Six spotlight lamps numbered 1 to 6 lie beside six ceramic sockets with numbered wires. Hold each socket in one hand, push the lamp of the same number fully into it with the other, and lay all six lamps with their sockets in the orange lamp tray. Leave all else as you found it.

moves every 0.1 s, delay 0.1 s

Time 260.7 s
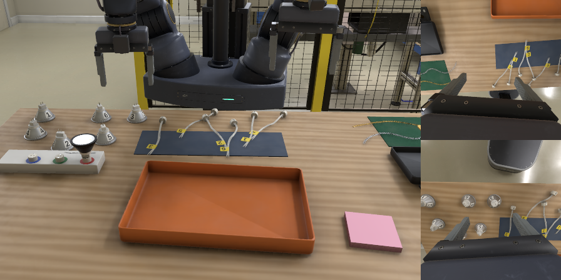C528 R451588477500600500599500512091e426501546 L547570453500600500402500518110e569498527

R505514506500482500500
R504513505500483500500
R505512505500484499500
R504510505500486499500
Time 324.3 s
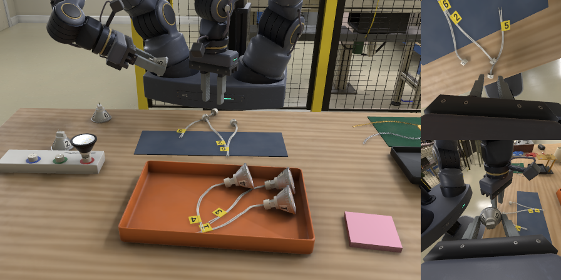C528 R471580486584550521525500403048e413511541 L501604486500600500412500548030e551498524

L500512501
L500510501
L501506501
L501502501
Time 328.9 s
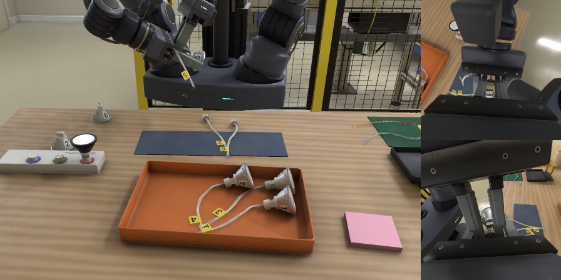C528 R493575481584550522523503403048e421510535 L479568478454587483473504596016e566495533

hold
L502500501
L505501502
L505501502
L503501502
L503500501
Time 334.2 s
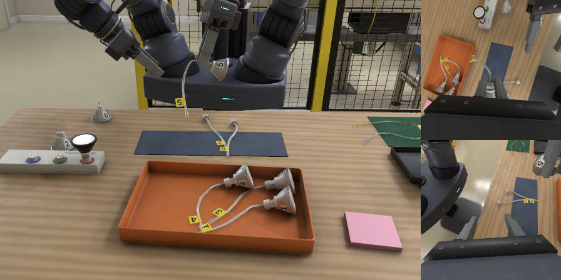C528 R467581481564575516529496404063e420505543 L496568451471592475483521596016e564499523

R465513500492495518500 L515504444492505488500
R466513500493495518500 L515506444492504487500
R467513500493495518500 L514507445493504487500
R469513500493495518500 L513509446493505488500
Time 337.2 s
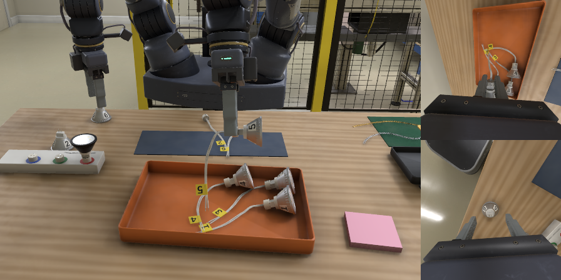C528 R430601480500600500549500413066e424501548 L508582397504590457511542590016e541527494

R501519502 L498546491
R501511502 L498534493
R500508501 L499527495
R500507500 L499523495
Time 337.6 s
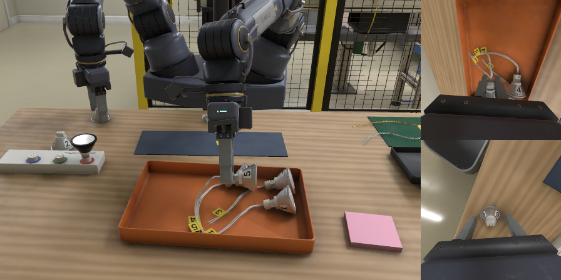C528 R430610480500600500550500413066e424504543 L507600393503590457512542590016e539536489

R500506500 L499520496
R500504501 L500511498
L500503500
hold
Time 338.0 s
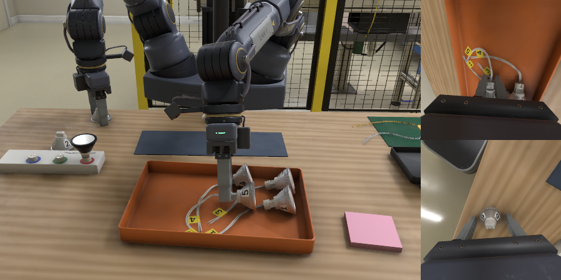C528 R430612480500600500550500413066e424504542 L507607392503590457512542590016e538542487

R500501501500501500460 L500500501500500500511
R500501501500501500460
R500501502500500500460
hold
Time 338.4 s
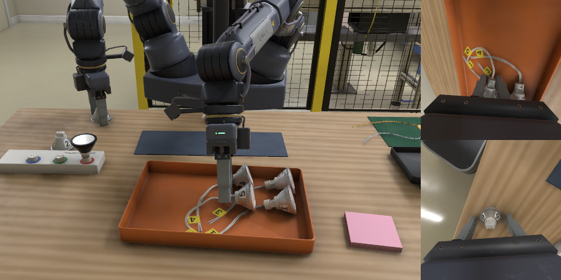C528 R430612480500600500549500413066e424504542 L507607391503590457512542590023e538542487

hold
R501501501500500500460
R501501500500500500490
R501501501500500500490
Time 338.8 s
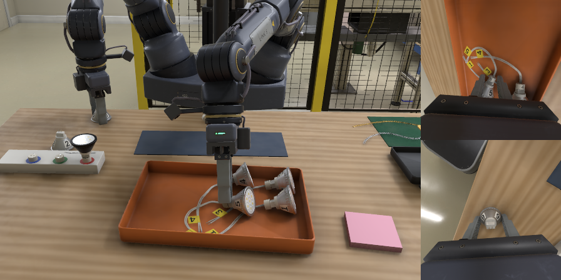C528 R430612480500600500549500413048e424504542 L507607392503590457512542590027e538542487

R501498501500500500490 L501496502
R503483501501500498500 L500480506
R507467501501501495500 L500464511500499501500
R514463503502503490500 L500461516500497502500
R520469505505504485500 L502470518502494503500
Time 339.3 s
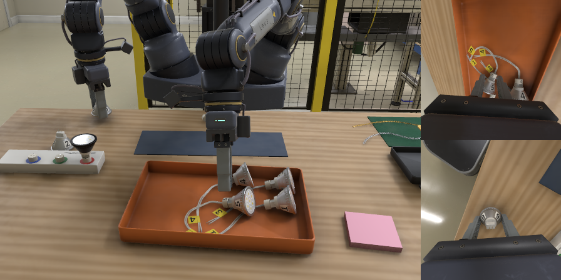C528 R431605480503600501548499412048e424503545 L506600393503590457511543590027e539537489

R524476505506504482500 L502483520503489505500
R527480504506504482500 L502492524503485507500
R529484505505504483500 L503497526503483508500
R531487506506504484500 L504497526504482508500
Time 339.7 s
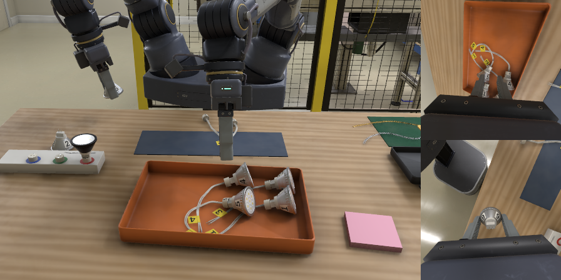C528 R441594482526596507543495410048e421502548 L507591402503592460495540592027e542527494

R531489506506504484500 L503498526504482507500
R531490506506504484500 L503498526504482507500
R531490506506503484500 L503498526504481507500
R531489506506503484500 L504498526504481507500
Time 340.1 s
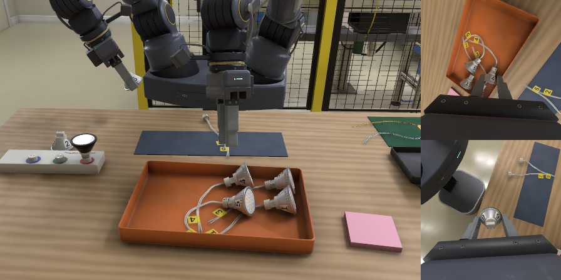C528 R454590484549586513536494407048e420504547 L508591412503594466467533588027e545519500

R531489506507503484500 L503499526504482506500
R530489506507503485500 L503498526504482506500
R531489506507503485500e492509492 L503498527504481506500
R530488506507503485500e492509492 L503498526504481505500
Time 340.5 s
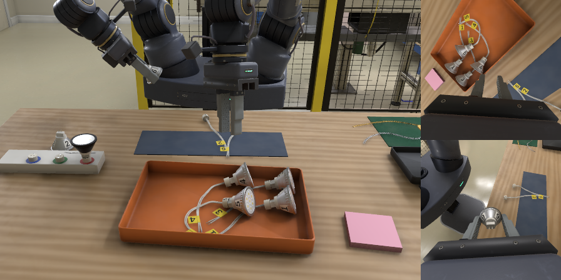C528 R465586486565573518531495405048e418506544 L509590422502596471444526579027e547512505

R530488506507503484500 L503498526504481505500
R528489505507502485500 L503498527504481505503e507491510
R518492504504501490500 L503498527504481505500e507492510
L503498526505481504500e504492511
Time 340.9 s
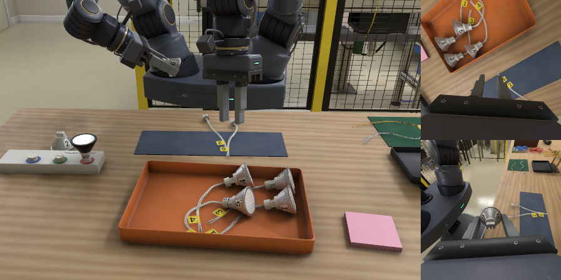C528 R479581488582553522526499404048e415509541 L511590434502597477420515558027e549507511

L503498526504482504500
L503500525504482503500
L503502525504481503500
L503503525504481503500
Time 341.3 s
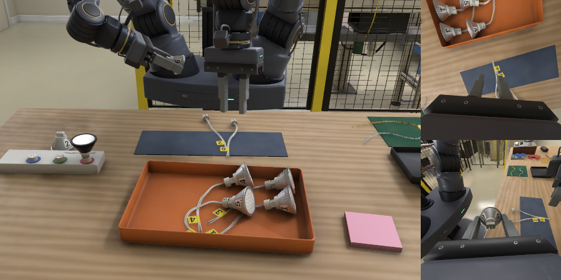C528 R481580489584550522526499403048e415510541 L512589444502599483407507535030e551503516

L503505525504481503500
L503506525504481503500
L503508524505481502500
L503508524505481502500
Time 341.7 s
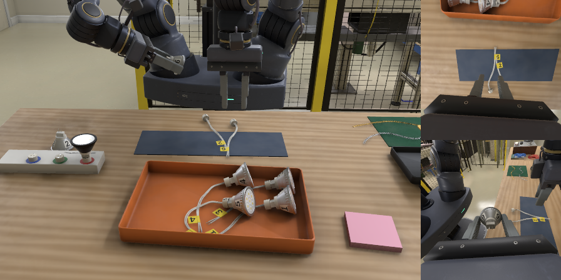C528 R481580489584550522526499403048e415510541 L513592455501599489400502508030e552500520

L503509524504481502500
L503508524504481501500
L502508525504481501500
L503508523504482501500
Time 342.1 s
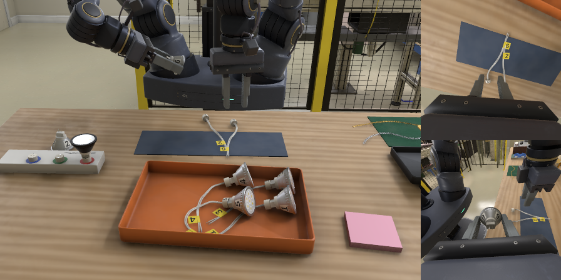C528 R481580489584550522526499403048e415510541 L514595465501600496402500480030e552498524

L502505515502489501500
L501501506501495500500
hold
hold
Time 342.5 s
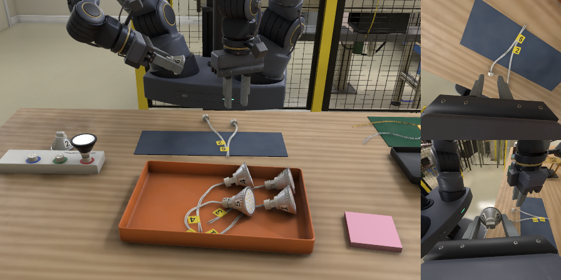C528 R481580489584550522526499403048e415510541 L515598471500600500407500463030e552497526

L500516500500501500500
L500530500
L500529500
L500518501
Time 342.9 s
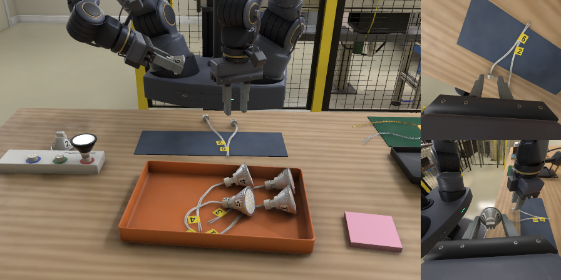C528 R481580489584550522526499403048e415510541 L515604470501600500407501463030e550499523

L500512501500500501500
L501511501
L501506501
hold
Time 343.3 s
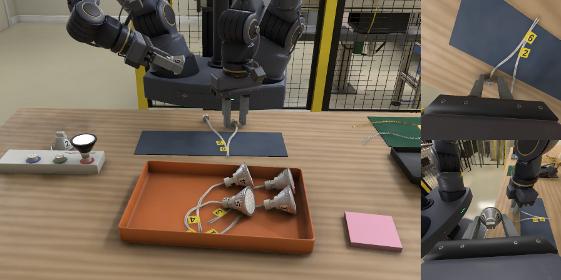C528 R481580489584550522526499403048e415510541 L515611471500600500407500463030e548501519

L500499501
L500500501500500500470
hold
hold
hold
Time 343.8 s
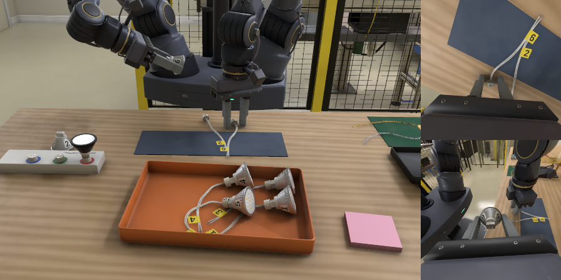C528 R481580489584550522526499403048e415510541 L515612471500600500407500463025e548501519

hold
hold
L500491501500501500500
L500478500499503501500
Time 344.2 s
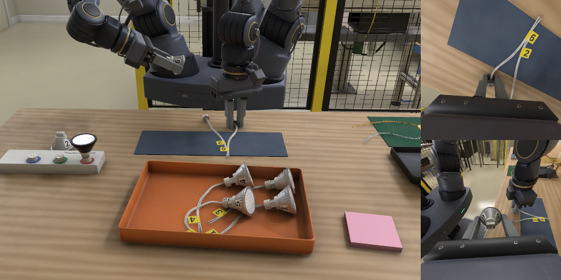C528 R481580489584550522526499403048e415510541 L515611471500600501407500463016e548501519

L498470500499507502500
L497473500499512503500
L496477500498517505500
L495479500497519506500
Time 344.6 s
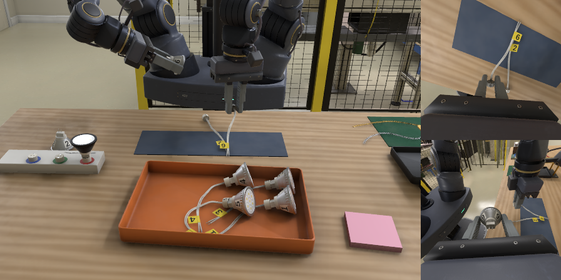C528 R481580489584550522526499403048e415510541 L514602470497600499404497472016e553498524

L495479500497519505500
L495479500497519505500
L494479500497519505500
L494479500496519505500
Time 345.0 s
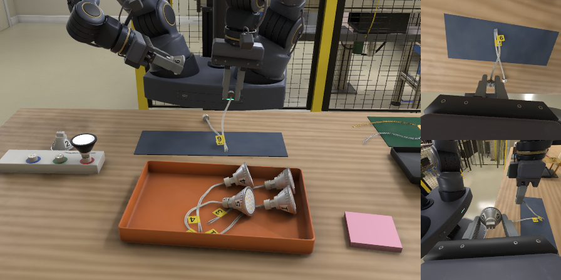C528 R481580489584550522526499403048e415510541 L511592470488599497401488504016e559497527

L494480500495518505500
L494480500495518505500
L492480500495518505500
L491482499495518504500
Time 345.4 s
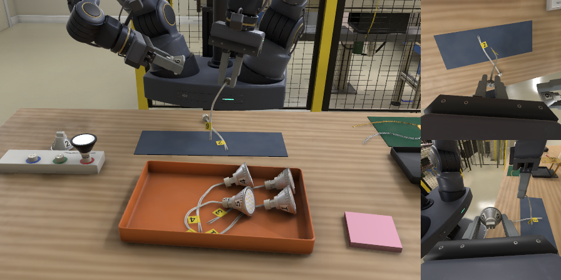C528 R481580489584550522526499403048e415510541 L509584470481598495406483528016e564496530

L489483499494518504500
L488484499494517504500
L487484499494517504500
L486484499493517504500
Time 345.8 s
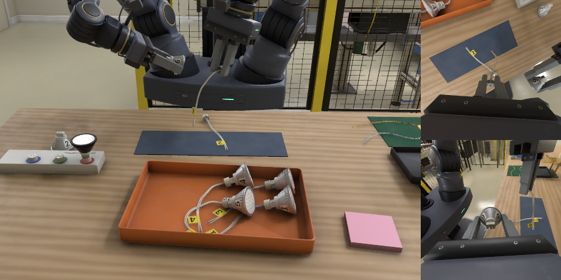C528 R481580489584550522526499403048e415510541 L504577469472596493419481556016e566495531

L486484499492517504500
L486484499492517504500
R503500501 L486484499493517504500
R507500502 L486484499492517504500
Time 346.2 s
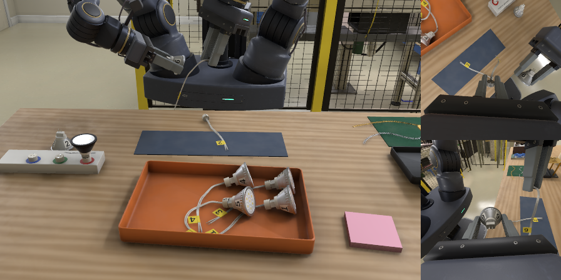C528 R481580489584550522526499403048e415510541 L497570468465593490437484576016e567496532

R510500504 L486485499492516504500
R511499504 L486484499491516504500
R510499503 L486485500491515504500
R510499502 L487486501491514503500
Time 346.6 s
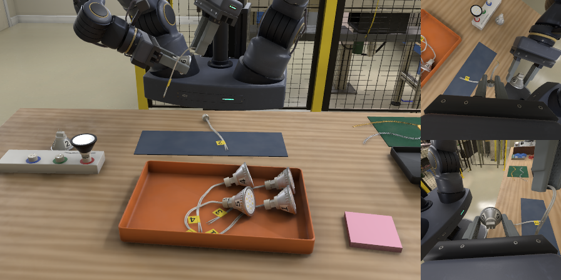C528 R485580490584550522526499403048e416510541 L491564467457590489458491590016e568496531

R510499498 L487488506493513502500
R509500493 L488492511494510502500
R507499488 L489497517496506502500
R506499485 L490501521
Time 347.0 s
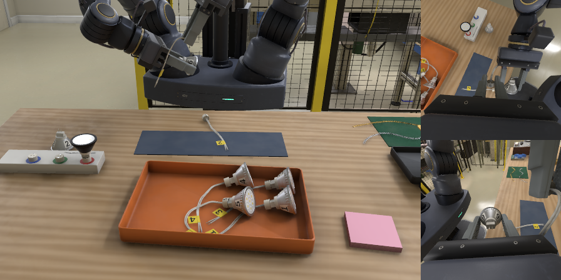C528 R489580488584550522526499403048e417510539 L486560470452587487474500597016e569496532

R506498485 L490505521
R506496487500501500500 L491507517
R505494492 L492509511
R505492497 L493510505
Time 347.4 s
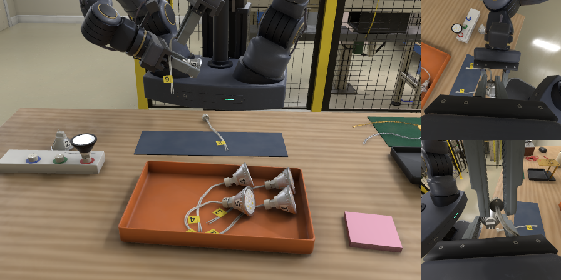C528 R491579481584550522526500403048e419512534 L482562478452587487475500597016e569495535

R505490501 L493512501
R504490502 L494512499
R503492502 L495509499
hold
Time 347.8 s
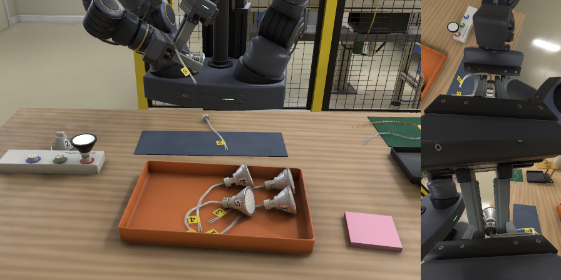C528 R493576481584550522525500403048e420511535 L479567478452587488475500597016e567495532

hold
hold
hold
hold
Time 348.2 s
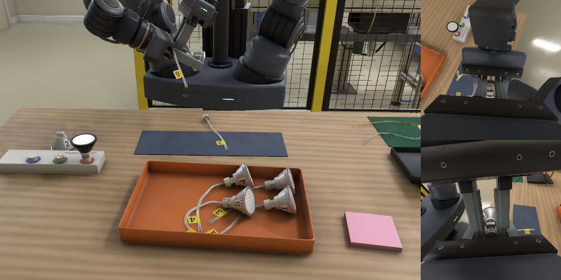C528 R493575481584550522525500403048e420511535 L479568477452587487475500597016e566495532

hold
hold
hold
hold
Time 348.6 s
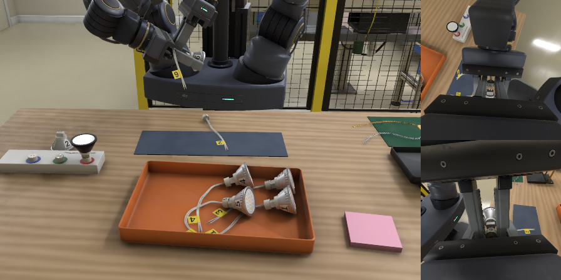C528 R493575481584550522525500403048e420511535 L478568477452587487475500597016e566495532

L500500501
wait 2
L503501502
L505502503
L505502503
L503501503
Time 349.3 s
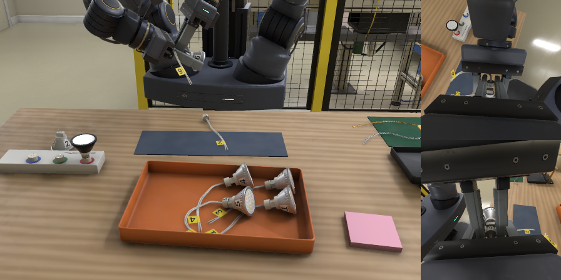C528 R493575481584550522525500403048e420511535 L480569478452587487475500597016e567495532

L503501502
R500499501 L503501502
L503501501
L502501501500500499500
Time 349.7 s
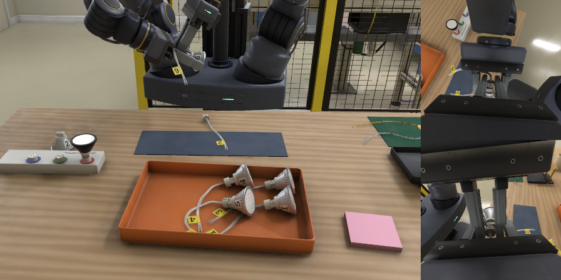C528 R493575482584550522525500403048e420511535 L480569478451586487475500597016e568495533

hold
hold
L504502502498504499500
L506503503497505499500
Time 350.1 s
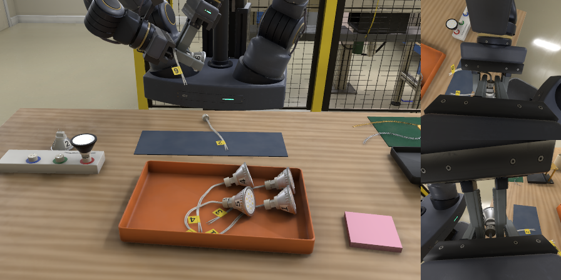C528 R493575482584550522525500403048e420511535 L480569478452587487476501597016e568495533

L507504502502498500500
L506504501506491500500
L506504502502498499500
L505503503496507497500
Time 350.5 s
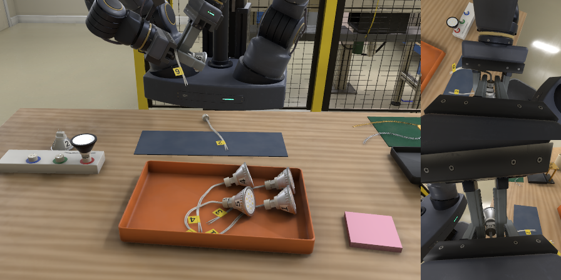C528 R494576482584550522526500403048e420511535 L482570479451586487472498596016e569495533

L506503502499502498500
L506503501505493499500
L506504502502498499500
L505504503497506497500
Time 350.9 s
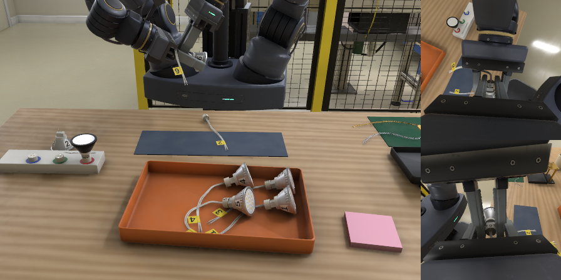C528 R494576482584550522526500403048e421511535 L482570479451586487473499596016e569495534

L506504502500501498500
L506503501505493499500
L506504502502498498500
L505504503497507497500
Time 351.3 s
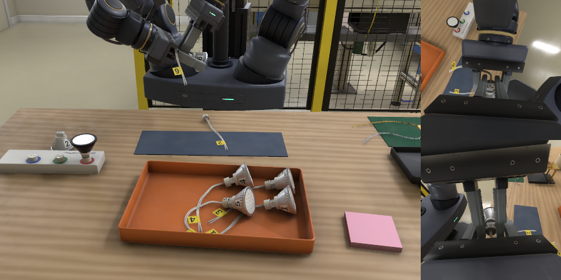C528 R494576482584550522526500403048e421511535 L482570479450586487472499596016e569495534

L505504502500502498500
L505503501505492500500
L505503501503495499500
L504502502498503498500
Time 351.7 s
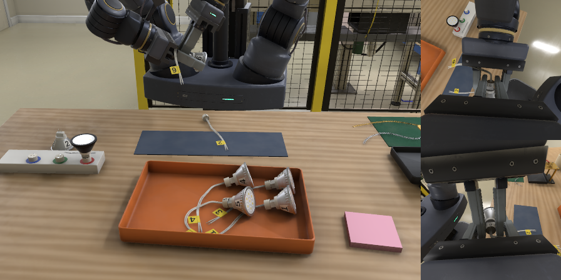C528 R494576482584550522526500403048e421511535 L483570479451586487472498596016e569495534

L502501501
L499500501500501498500
L498499500
L497498500501500499500
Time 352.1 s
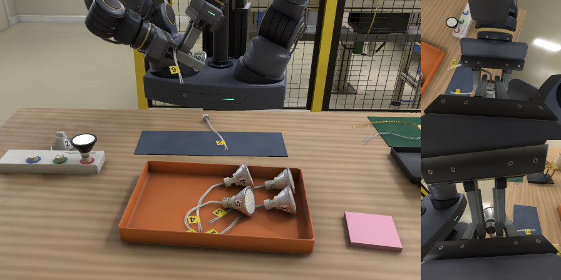C528 R493575482584550522525500403048e420511535 L482570479452587487475501597016e569495534

hold
hold
hold
R501499501500500500516
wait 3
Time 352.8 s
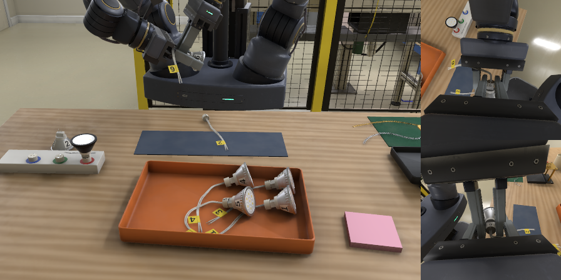C528 R493575481584550522525500403048e420511535 L482570479452587488475500597016e568495533

hold
R500500501
R498500501 L502499501
R486498500 L511495502
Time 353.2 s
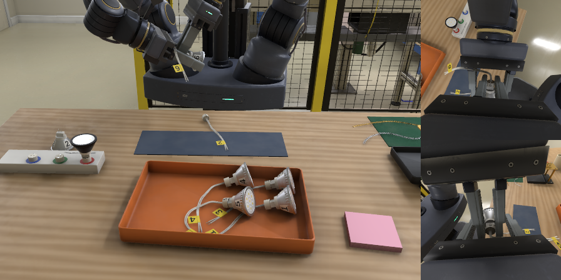C528 R493575481584550522525500403064e420511535 L481570479452587488475500597016e568495533

R473496499498499501500 L520491499499500499500
R468498495494497503500 L521492485497502495500
R471501491491495505500 L517496467496504491500
R472506487488493507500 L513499451495506489500
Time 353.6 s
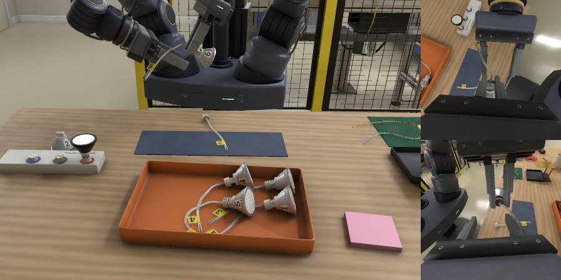C528 R484574481583552521527496404064e418511537 L488567477454588486476503597016e571495535

R473508485486491509500 L511500444494506488500
R474508485485490509500 L511501444494506487500
R474508486486490509500 L510502445494506487500
R473509485486489510500 L510504445494506487500
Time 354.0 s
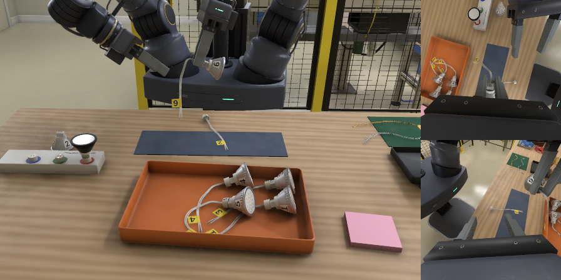C528 R470578473572567519542480411064e418512536 L493567451471594483488514598016e563500522

R474508485486489510500 L510506447494506487500
R474507485487488510500 L510509449494506487500
R472508485487488510500 L510511448495506487500
R472509484488488510500 L509513449496506487500
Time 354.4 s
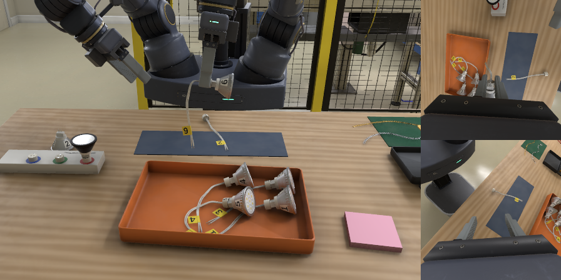C528 R459581467558580516559471425064e418513533 L497571428487597478501522597016e551509508

R473508485489488510500 L508512454496505489500
R474507485489487511500 L505508472497503493500
R474507486490486511503 L503502491
R474507487491486511500 L501498500
